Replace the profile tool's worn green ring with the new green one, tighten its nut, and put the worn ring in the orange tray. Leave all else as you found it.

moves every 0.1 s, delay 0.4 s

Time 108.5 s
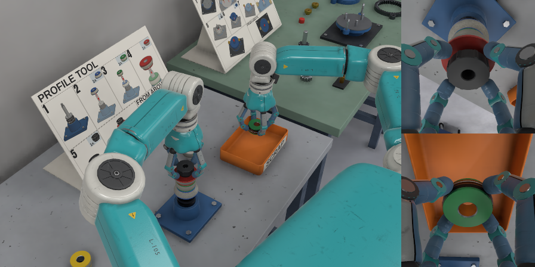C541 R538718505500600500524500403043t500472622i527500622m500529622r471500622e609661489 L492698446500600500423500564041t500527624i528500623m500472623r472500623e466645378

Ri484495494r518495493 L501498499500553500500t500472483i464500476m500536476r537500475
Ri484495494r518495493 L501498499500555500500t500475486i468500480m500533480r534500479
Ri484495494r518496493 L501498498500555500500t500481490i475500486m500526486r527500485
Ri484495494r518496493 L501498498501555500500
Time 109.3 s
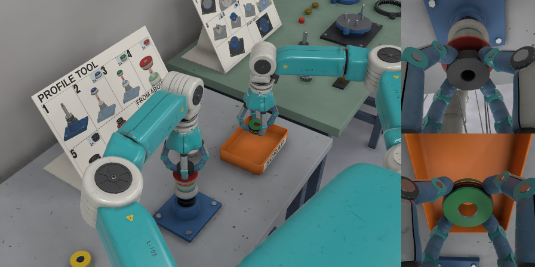C541 R538718506500600500524500403043t500472622i527500622m500529622r471500622e609661489 L492699446500600500509500600032t500523623i523500622m500477622r477500623e466648379

Ri484496494r518496493 L501498498501556500500
Ri484496494r518496493 L501498499500556500500
Ri484496494r518496493 L501498499500555500500
Ri484496494r518496493 L501498499500555499500t500476486i468500480m500532480r533500479
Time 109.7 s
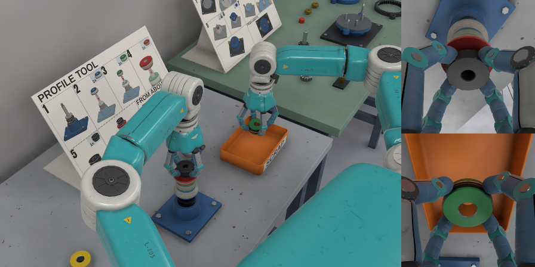C541 R538718506500600500524500403043t500472622i527500622m500529622r471500622e609661489 L492699446500600500580500560032t500522623i523500622m500477622r477500623e465650379

Ri484496494r518496493 L501498499500555499500t500481491i475500487m500526487r526500486
Ri484496494r518496493 L501498499500556500500t500478489i472500484m500529484r530500483
Ri484496494r518496493 L501498499501556500500t500476486i468500480m500533480r533500479
Ri484496494r518496493 L501498499501556500500t500473484i465500477m500535477r536500476
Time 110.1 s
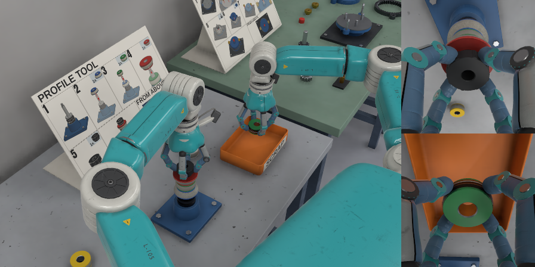C541 R538718505500600500524500403043t500472622i527500622m500529622r471500622e609661489 L492699446500600500598500480032t500522623i522500622m500477622r477500622e465651379

Ri484496494r518496493 L501498499500557500500i466500477
Ri484496494r518496493 L501498499500554500500
Ri484496494r518496493 L501498499500535500500
Ri484496494r518496493 L501498499500515500500
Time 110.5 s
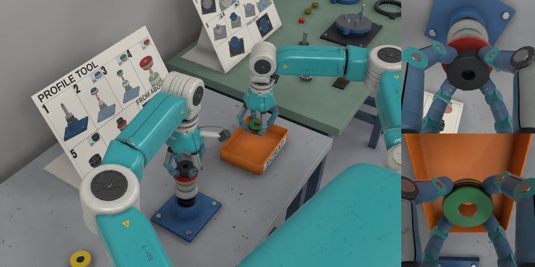C541 R538718505500600500524500403043t500472622i527500622m500529622r471500622e609661489 L492699446500600500552500415032t500522623i523500622m500477622r477500623e465653379

Ri484496494r518496493
Ri484496494r518496493
R501500499t500512496i484496494r518496493 Lt500480490i472500485m500530484r528500484
R501512499i484496494r518496493 Lt500493497i489500496m500511496r511500496
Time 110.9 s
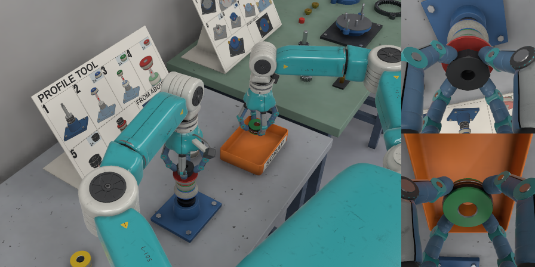C541 R538718505500600500524500403043t500472622i527500622m500529622r471500622e609661489 L492699446500600500488500401033t500522623i523500622m500476622r477500623e465653379

R501525500i484496494r518496493 Lt500501500i501500500m500499500r499500500
R501531500i484496494r518496493 Lt500502500i502500500m500499500r498500500
R501530500i484496494r518496493 Lt500503500i503500500m500498500r498500500
R501523499i484496494r518496493 Lt500503500i504500500m500496500r497500500
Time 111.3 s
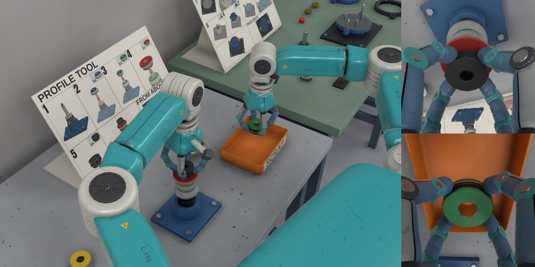C541 R538718505500600500524500403043t500472622i527500622m500529622r471500622e609661489 L492699446500600500485500401033t500522623i523500622m500475623r477500623e465653379

R501514499i484496494r518496493 L501497499500500500500t500513500i512500500m500488500r488500500
R501505499i484496494r518496493 L501490499t500522499i519500500m500481500r481500499
Ri484496494r518496493 L500482499t500518500i517500500m500485500r483500500
R501500499500500499500i484496494r518496493 L500473497m500490500
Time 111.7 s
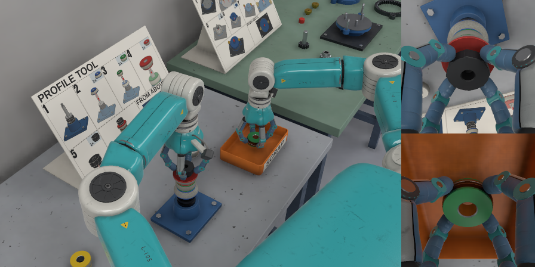C541 R538729505500600500524500403043t500472622i527500622m500528622r471500622e609667489 L492699446500600500483500401038t500525623i525500623m500473623r474500623e465653379

Ri484496494r518496493 L499465493
Ri484496494r518496493 L497462483
Ri484496494r518496493 L496464474
Ri484496494r518496493 L495469474
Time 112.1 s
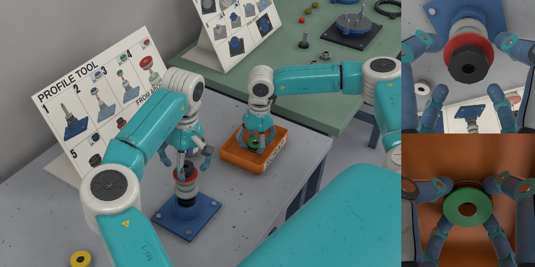C541 R538735505499600500524500403043t500472622i527500622m500528622r471500622e608669489 L492695446500600500483500401073t500544623i541500623m500457623r458500623e466651379

Ri484496494r518496493 L497476479
Ri484496494r518496493 L500487488
Ri484496494r518496493 L500495496
Ri484496494r518496493
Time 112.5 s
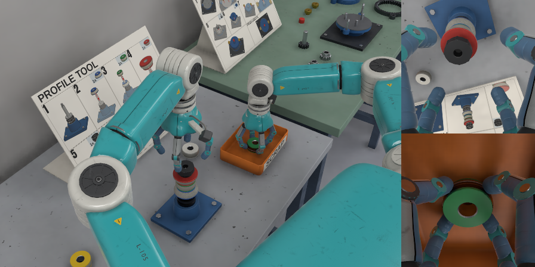C541 R538735505500600500524500403043t500472622i527500622m500528622r471500622e608669489 L491680439500600500483500401080t500547623i546500623m500453623r454500623e462643375

Ri484496494r518496493
Rt500509497i488497496m500488496r514497495
Rt500503499i496499499m500496499r505499499
Rt500499500i501500500m500501500r499500500
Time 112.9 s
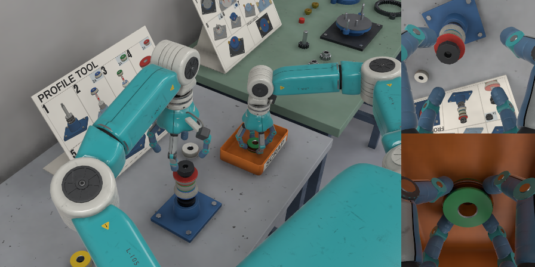C541 R538735505500600500524500403043t500472622i527500622m500528622r471500622e608669489 L490674434500600500483500401080t500547623i546500623m500453623r454500623e459640371

R501499499t500498500i502500500m500502500r498500500
Rt500497500i503500500m500503500r497500500
R500498500t500496500i504500500m500504500r496500500
R500497500t500488500i513500500m500512500r488500500
R500489499t500486501i515500501m500514501r486500501e500492500
R501478499
R501465498i507500500m500507500r494500500
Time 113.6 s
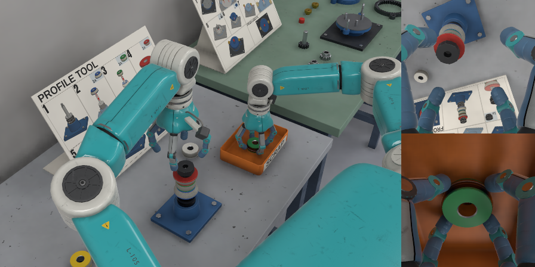C541 R538735505500600500524500403049t500469622i530500623m500531622r468500623e608669489 L490674434500600500483500401080t500547623i546500623m500453623r454500623e459640371

R503455494t500498500m500503500
R509450485
R514450477
R514458477
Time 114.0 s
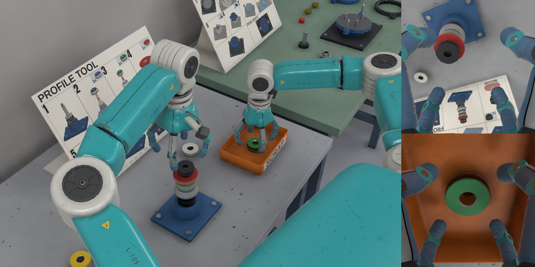C541 R538731505500600500524500403074t500456623i543500623m500543623r456500623e608666489 L490674434500600500483500401080t500547623i546500623m500453623r454500623e459640371

R511469481499500500500
R506483490
R502494497
R501498499
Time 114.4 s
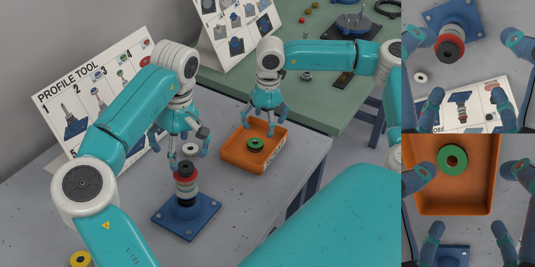C541 R543708498500600501524501403079t500454623i546500623m500546623r454500623e614657488 L490674434500600500483500401080t500547623i546500623m500453623r454500623e459640371

hold
hold
hold
hold
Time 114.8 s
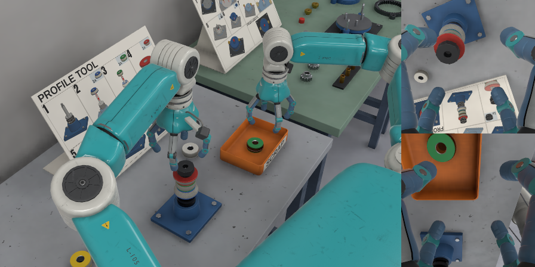C541 R545702495500600500524500403079t500454623i546500623m500546623r454500623e617653486 L490674434500600500483500401080t500547623i546500623m500453623r454500623e459640371

hold
hold
hold
hold
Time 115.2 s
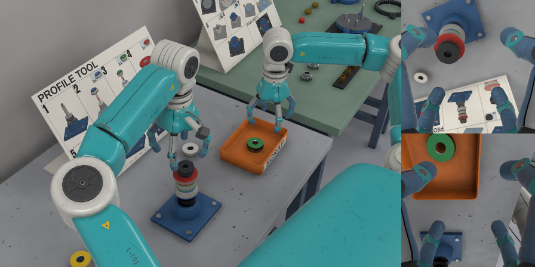C541 R545702495500600500524500403079t500454623i546500623m500546623r454500623e617653486 L490674434500600500483500401080t500547623i546500623m500453623r454500623e459640371

hold
hold
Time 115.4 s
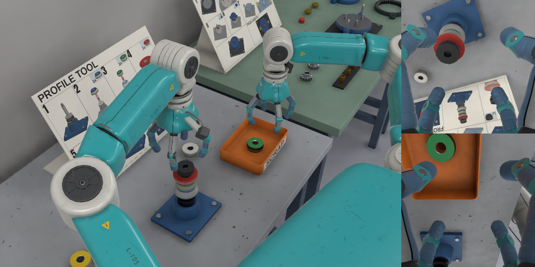C541 R545702495500600500524500403079t500454623i546500623m500546623r454500623e617653486 L490674434500600500483500401080t500547623i546500623m500453623r454500623e459640371

hold
hold
hold
hold
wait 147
done
